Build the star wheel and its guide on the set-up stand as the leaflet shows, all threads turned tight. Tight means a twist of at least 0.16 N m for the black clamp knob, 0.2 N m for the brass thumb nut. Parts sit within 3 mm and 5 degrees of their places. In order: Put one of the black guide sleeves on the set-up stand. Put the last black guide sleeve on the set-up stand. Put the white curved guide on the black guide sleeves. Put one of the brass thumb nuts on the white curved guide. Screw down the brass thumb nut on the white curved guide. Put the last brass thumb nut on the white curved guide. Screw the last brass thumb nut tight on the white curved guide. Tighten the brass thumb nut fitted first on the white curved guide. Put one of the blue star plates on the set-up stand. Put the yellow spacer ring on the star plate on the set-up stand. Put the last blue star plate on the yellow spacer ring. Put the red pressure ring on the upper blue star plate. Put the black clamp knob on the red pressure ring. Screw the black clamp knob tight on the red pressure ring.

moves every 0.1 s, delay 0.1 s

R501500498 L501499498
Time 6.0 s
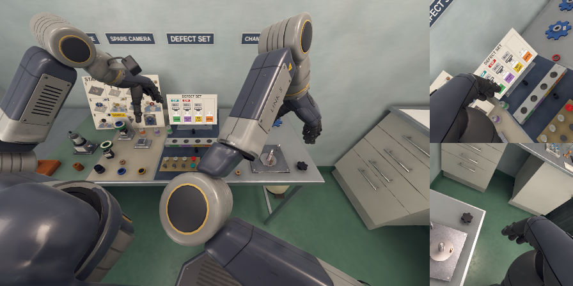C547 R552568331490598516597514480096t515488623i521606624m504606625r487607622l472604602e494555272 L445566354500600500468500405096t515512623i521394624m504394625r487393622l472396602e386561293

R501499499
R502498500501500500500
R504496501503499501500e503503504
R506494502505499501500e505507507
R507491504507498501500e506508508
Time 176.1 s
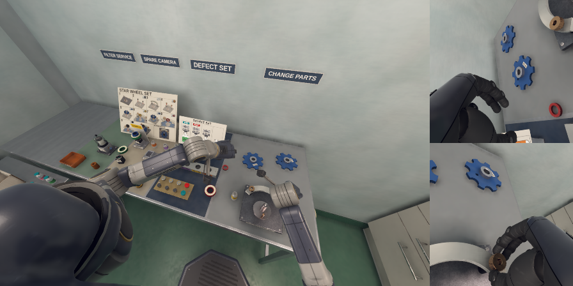C547 R572655317501600500576499565020t514528624i524564625m506563624r489543556l478542551e566633227 L509629355492583556401500487035t515478625i524428625m507428625r490460566l479461560e414604305

R500498500502464500500t501495500i500505500m500506500r500498504l500499504
R501498499501464499500i500503501m500504501l500499503
R501499499500458499500t501498500r500498507l501498506
R501500499500450500500i499500500r500500504l501500503
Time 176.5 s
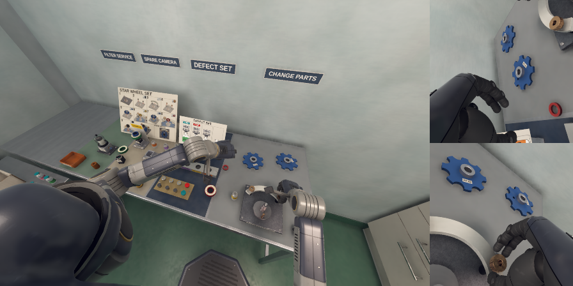C547 R572655317500600501531499595030t515524624i524570625m506570625r490542559l478541553e549634221 L509629355493583556401500487035t515478625i524428625m507428625r490460566l479461560e415604305

R502501498500444500500r500500504l500500503
R502501498500442500500l500500502
R501500498500441501500r500500502
R500499498500440501500r500500502
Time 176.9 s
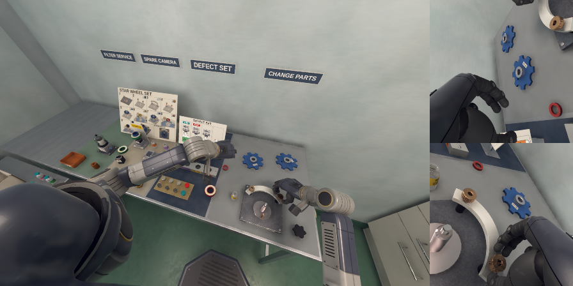C547 R572655317500600501454499589031t515524624i523569625m506570625r490541564l478540557e573631224 L509629355492582556401500487035t515478625i524428625m507428625r490460566l479461560e414604305

R500499499500440501500t500504500i500496500m500495500r500499502l501499502
R500499499500440500500
R499499499500440500500t500504500i500496500m500495500
R499499499500441500500t500504500i500496500m500495500
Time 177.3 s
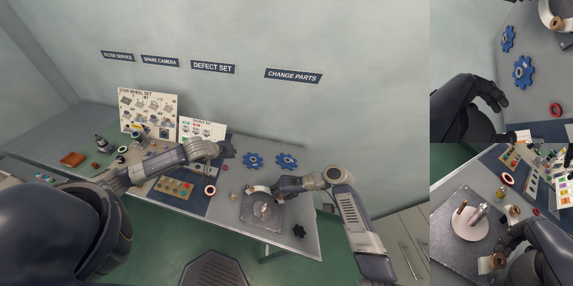C547 R572655317499600500402499519025t515526624i523567625m506566625r490540566l479539560e597617240 L509629355492582556401500487035t515478625i524428625m507428625r490460566l479461560e414604305

R499498500500468501500i500496500
R499499499500515500500t500499500i500499500m500499500e500505488
R500500497500548499500t500507498i500497499m500497498r500500499l500501499
R501499497500559500500t502515496i499494498m500494497r500500497l501500497
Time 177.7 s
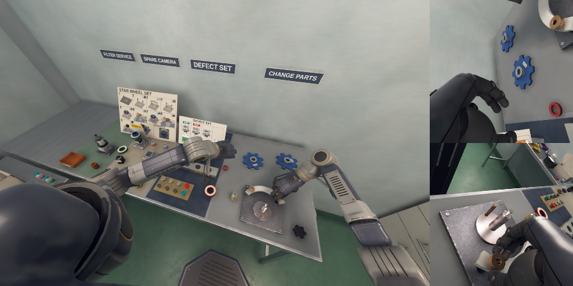C547 R572655316498600499402498481020t515528624i524564626m506563626r490540566l479539560e601610250 L509629354492583556401500487035t515478625i524428625m507428625r490460566l479461560e414604304

R500499498501560500500t502521493i499492497m499491496
R499499499500560500500t504519494i499492497m499490496r500500497l501501497
R499499500500560500500t504519494i499490497m499488495r500500497l501501497e443530464
R499499500500559499500
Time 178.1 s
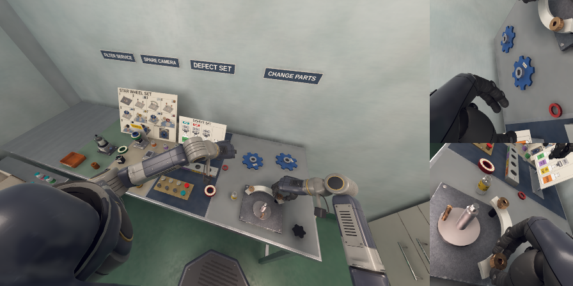C547 R572656317498600500423498564017t514531623i524563625m506563625r490540563l479539557e586626229 L509629354492582556401500487035t515478625i524428625m507428625r490460566l479461560e414605305

R499499500500559499500m500490496r500500497l500500498
R499499500500558499500l500500498
R499498499500553499500t502520493r500501497l500500498
R499498499500544498500
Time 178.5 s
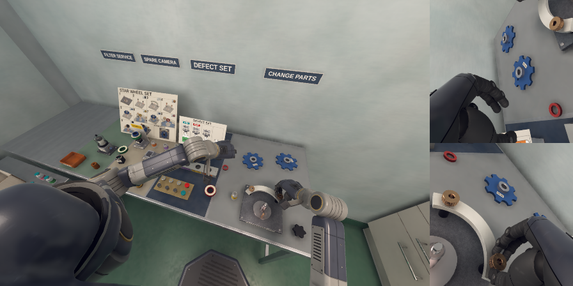C547 R572656317499600501501499600016t515530624i524562625m506561625r490540560l479540554e555634222 L509629355492582556401500487035t515478625i524428625m507428625r490460566l479461560e414604305

R499499499500537499500r500501498l500501498
R499499499500535499500
R499499499499536499500
R500499499500537499500r500501499l500501499
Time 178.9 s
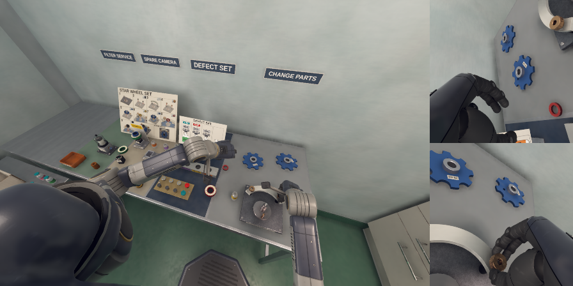C547 R572655317500600501558499581016t514531624i524562625m506562625r490541557l478541552e554634222 L509629355492583556401500487035t515478625i524428625m507428625r490460566l479461560e415604305

R500499500500536499500t503516495i498493498m500492497
R500498500500524499500t501506498i499497499m500497499
R500498500500506499500t500499500i500501500m500501500r500499501l500499501
R501499498500486500500t501499500i501502500m500502500
